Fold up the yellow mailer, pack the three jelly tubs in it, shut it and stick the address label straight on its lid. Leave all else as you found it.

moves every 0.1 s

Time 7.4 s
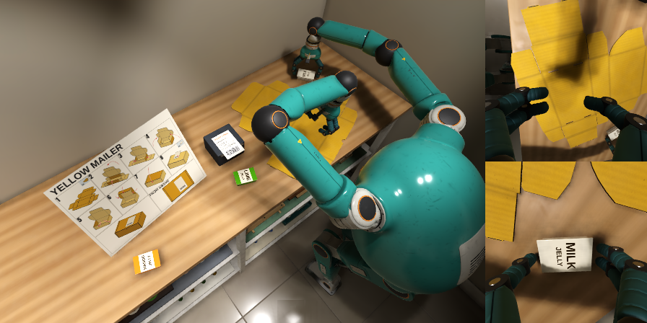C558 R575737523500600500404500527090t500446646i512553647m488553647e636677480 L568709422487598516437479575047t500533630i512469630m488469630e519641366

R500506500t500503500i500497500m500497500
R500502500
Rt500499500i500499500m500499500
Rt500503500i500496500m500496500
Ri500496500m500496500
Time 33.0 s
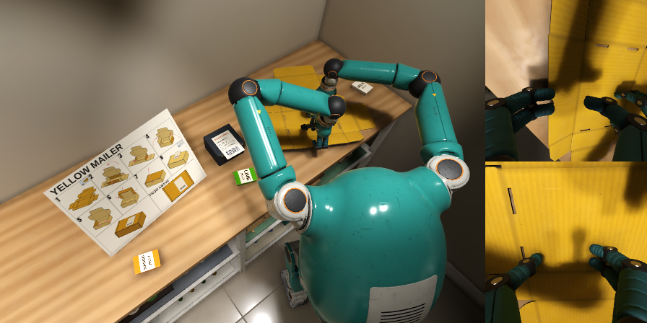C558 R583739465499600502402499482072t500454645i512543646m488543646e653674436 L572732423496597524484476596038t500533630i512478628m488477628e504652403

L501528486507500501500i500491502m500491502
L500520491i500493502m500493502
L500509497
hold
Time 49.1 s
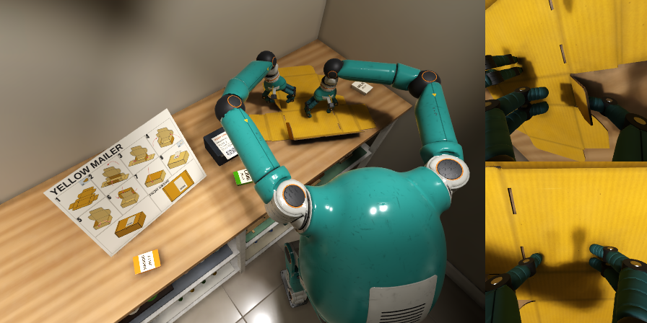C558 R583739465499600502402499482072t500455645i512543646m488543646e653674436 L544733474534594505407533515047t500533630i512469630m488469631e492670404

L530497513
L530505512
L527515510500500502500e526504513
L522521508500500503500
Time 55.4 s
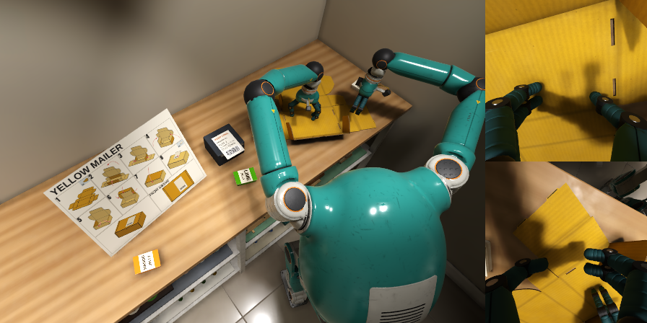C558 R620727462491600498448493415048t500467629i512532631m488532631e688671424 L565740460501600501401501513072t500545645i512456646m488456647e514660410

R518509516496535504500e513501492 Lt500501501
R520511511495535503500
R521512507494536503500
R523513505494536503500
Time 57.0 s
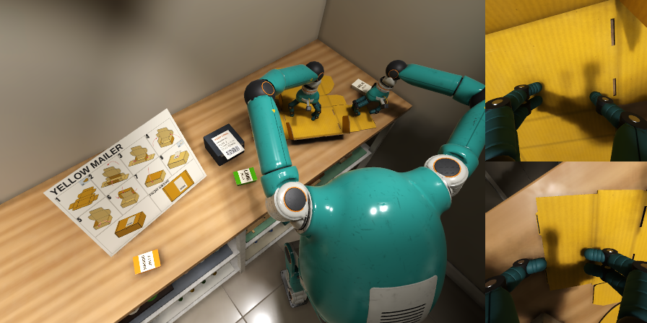C558 R631742466480598498403480486051t500464630i512532631m488532631e698676418 L565740460500600501401500513072t500545646i512456646m488456647e514660410

R488499499t500502501
R491496500t500505501
R493494500t500508500
R493491500500500501500t500511498 Lt500501500
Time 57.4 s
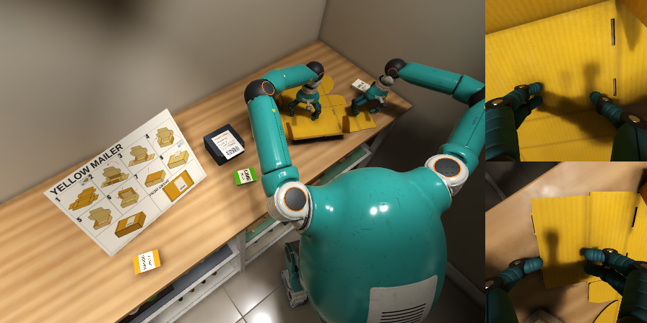C558 R630740465480598497403480486056t500459633i512532631m488532631e698675418 L565740460500600501401500513072t500545646i512456646m488456647e514660410

R491487500t500513497
R489485500t500514496
R486484499t500516495
R483485499t500517494 Li500494501
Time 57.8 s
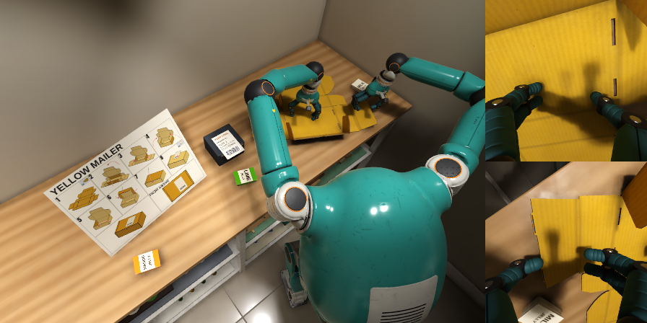C558 R628733465481598498403481486055t500460632i512532631m488532631e697673419 L566740460501600501401501513072t500546645i512456646m488456646e514660410

R480487498t500517494
R481489499t500518495e491493505 Lt500500501
R495494502
R511497508t500510501
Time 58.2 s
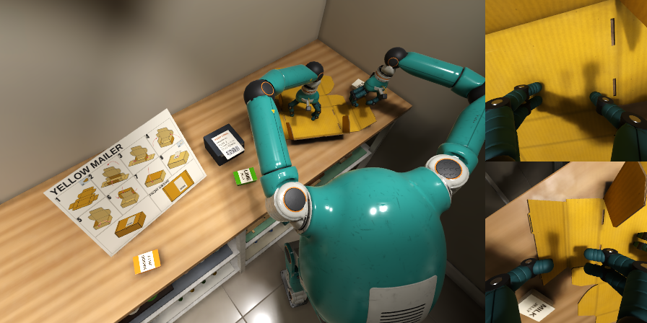C558 R625727465480598498403480486038t500476626i512532631m488532631e695670420 L565740460501600501401501513072t500545645i512455646m488455646e514660410

R511495521t500500503 Li500494501
R500495533t500492503
R486502537t500490502 Li500494502
R478509535
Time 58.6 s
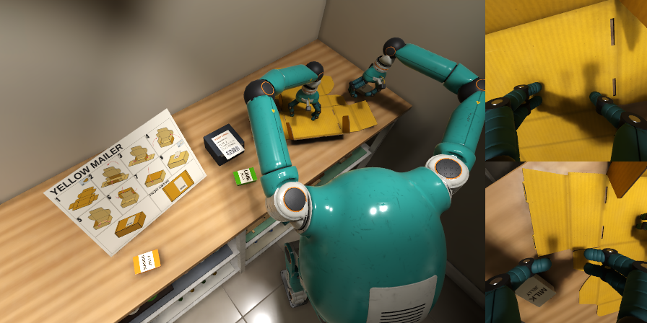C558 R624726477480598497403479486045t500470629i512532631m488532631e689672424 L565740460501600501401500513072t500545645i512455646m488455647e514660410

R471519527t500496500e466507520
R469527519t500498500
R476531512
R487532507 Lm500498500
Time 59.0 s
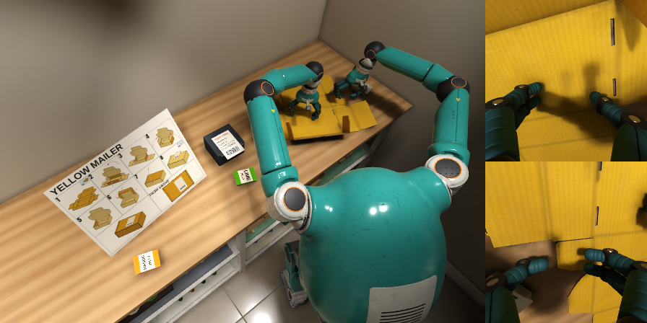C558 R613737484480598497403480486047t500467630i512532631m488532631e676677431 L565740460501600500401501513073t500545645i512456647m488454647e514660410

R495526503 Lt500502501i500494501m500499500
R499518502
R500509502
Lm500499500
Lt500501501m500501500
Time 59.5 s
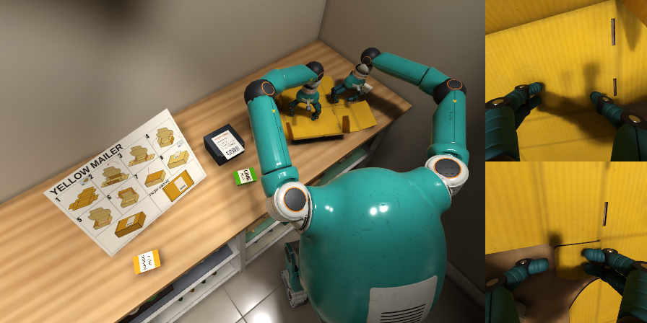C558 R612742484480598498403480486047t500468628i512532631m488532631e675680432 L566740460501600501401501513073t500546646i512456647m488454647e514661410

Li500493501
R499505502t500498502
R495504501
R490503500 Li500492501m500501500
R487503499t500499502 Lm500502500
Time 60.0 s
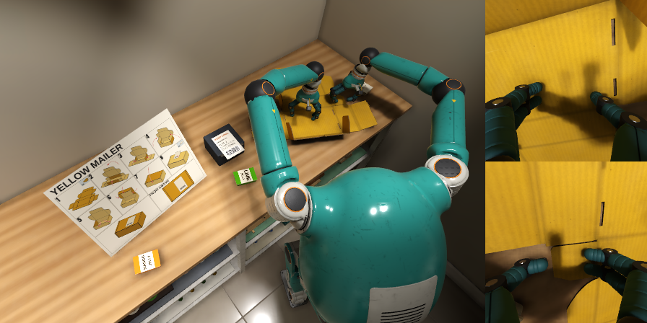C558 R610742484480598498403480486048t500467629i512532631m488532631e674680432 L566740460500600501401500513073t500546646i512457646m488454647e514660410

R487503499
R491499500499500501500t500500502
R492495500t500503501
R493491500t500505500 Li500491501m500502500
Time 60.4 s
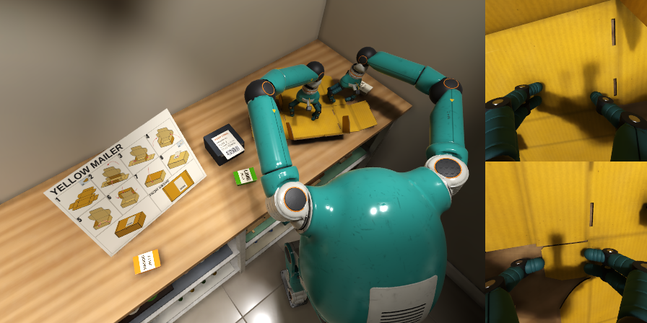C558 R608741483480598498403480486053t500462631i512532631m488532631e672680433 L566740460500600500401500513073t500546646i512457646m488454646e514660410

R492487500t500508499 Lt500499500m500503500
R490483500t500510498e494489501
R486481500t500511497 Li500490501
R482481499t500512496
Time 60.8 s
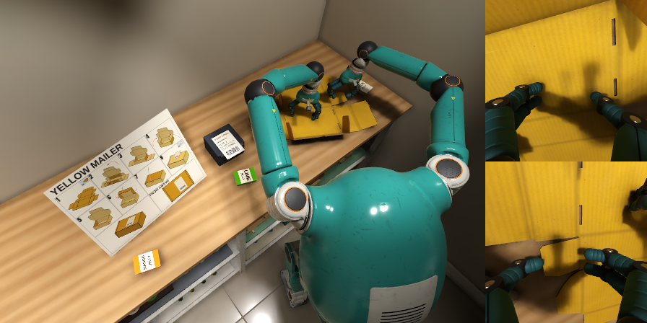C558 R606733483480598498403480486055t500460632i512532631m488532631e671676433 L566740460501600500401501513073t500546645i512457646m488455646e514660410

R483484499t500513495 Lm500504500
R496491501t500514496
R514501503499499502500 Lm500503501
R521511505499500504500t500506501 Li500490501
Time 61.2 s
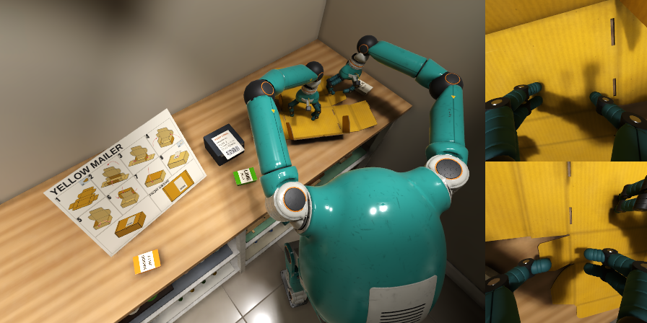C558 R605729483479598497403479486042t500473628i512532631m488532631e671674433 L565740460501600500401501513072t500545645i512455646m488456646e514660410

R518519505499500505500t500496502 Lt500500501
R512526505499500506500t500493502
R510527504499500507500e515514496
R506518503499500505500e508507498
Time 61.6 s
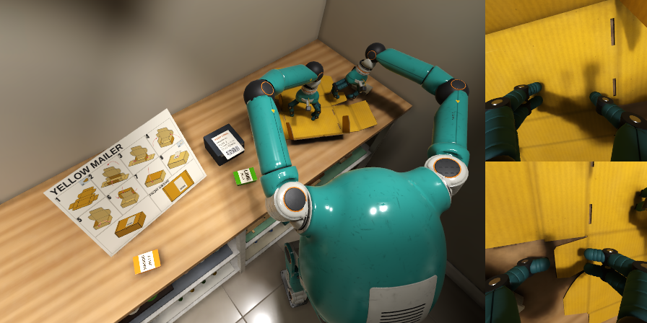C558 R611738484471596496405471486046t500469630i512532631m488532631e678680431 L565740460501600501401501513072t500545645i512455646m488456647e514661410

hold
Lt500500501
hold
Li500491501
hold
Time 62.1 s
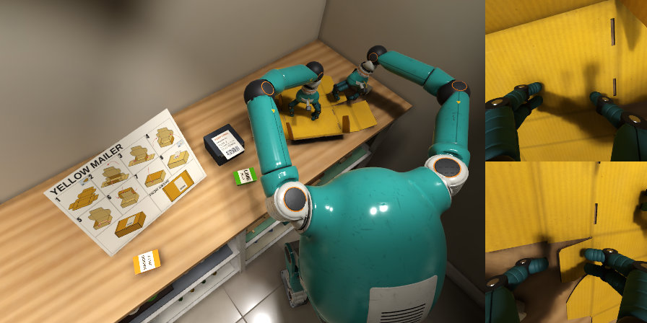C558 R612739484469595496406469486047t500467630i512532631m488532631e679680431 L565740460501600501401501513072t500545645i512456646m488456647e514660410

R500503502
Lt500500501
hold
Lm500501500
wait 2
